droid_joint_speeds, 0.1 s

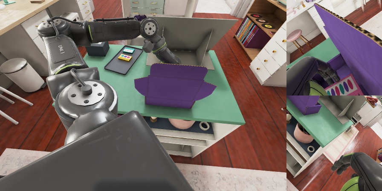R joints 97 57 -84 93 112 -69 -30, 498 -216 912, 0 -1 -100, 41 91 -1, 66, tips 15 6 124, 24 88 126, 6 87 125, -10 40 66, -22 39 60. L joints 79 94 -78 118 115 -60 -24, 353 329 842, -13 -13 -98, -71 70 0, 51, tips 16 -3 124, 24 -69 125, 6 -69 126, -10 -43 56, -22 -42 51. Torso joints 263. Base. Head 58 52. Camera 60 64 1229, 33 52 -79, 85 -53 0

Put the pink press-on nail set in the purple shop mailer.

[0.00, 0.00, 0.00, 0.00, 0.00, 0.00, 0.00, 0.31, 0.000, 0.000, 0.000, 0.000, 0.000, 0.000, 0.000, 0.000, 0.000, 0.000, 0.000, 0.000, 0.000, 0.000, 0.000, -0.23, -0.08, -0.20, -0.05, -0.12, 0.35, -0.15, 0.62, 0.000, 0.000, 0.000, 0.000, 0.000, 0.000, 0.000, 0.000, 0.000, 0.000, 0.000, 0.000, 0.000, 0.000, 0.000, 0.000, 0.000, 0.000, 0.00, 0.00, 0.00]
